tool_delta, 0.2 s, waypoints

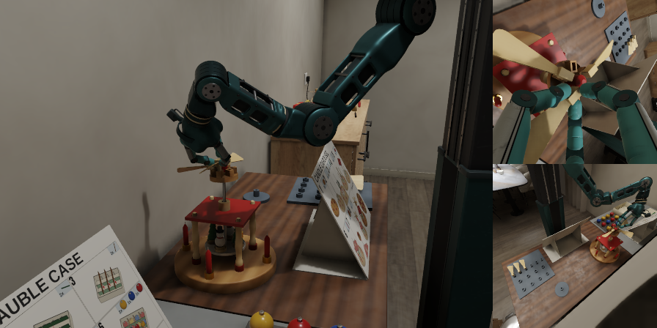R -73 304 1031, 27 74 61, 90 -42 10, 13, tips 0 -15 153, 14 8 153, -12 7 152. Base. Camera 612, 0 29 96, 100 1 0

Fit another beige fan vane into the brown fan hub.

R495496506500500500487t500505498i500500500m506497497 B500500500
